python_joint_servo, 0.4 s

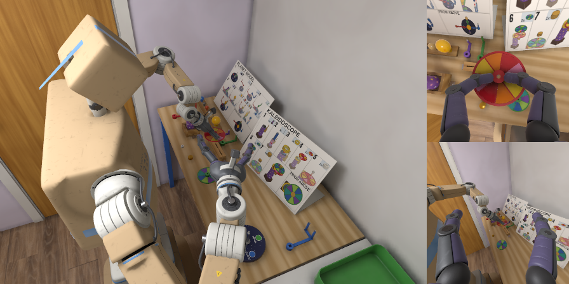R joints 27 62 -3 143 -39 11 -165, 325 -125 532, 33 94 -7, 92 -33 -21, 126, tips 0 -74 146, 0 74 147. L joints 82 38 -107 114 -68 -51 -97, 450 271 183, 59 10 -80, 18 -98 0, 16, tips 0 18 130, 0 -14 131. Torso joints 616. Base. Camera 85 -648 1098, 26 67 -70, 94 -34 2
right.servo_j([0.464, 1.075, -0.058, 2.499, -0.676, 0.200, -2.886])
right.gripper.move(0.126)
right.move_thumb(0.000, -0.074, 0.146)
right.move_index(0.000, 0.074, 0.147)
left.servo_j([1.433, 0.658, -1.866, 1.993, -1.180, -0.893, -1.699])
left.gripper.move(0.016)
left.move_thumb(0.000, 0.018, 0.130)
left.move_index(0.000, -0.014, 0.131)
torso.move(0.616)
base.move(0.000, 0.000, 0.000)

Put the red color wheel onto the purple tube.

right.servo_j([0.466, 1.076, -0.059, 2.499, -0.677, 0.199, -2.885])
left.servo_j([1.523, 0.996, -1.835, 2.100, -1.224, -0.810, -1.726])
left.gripper.move(0.001)
left.move_thumb(0.000, 0.013, 0.128)
left.move_index(0.000, -0.005, 0.126)
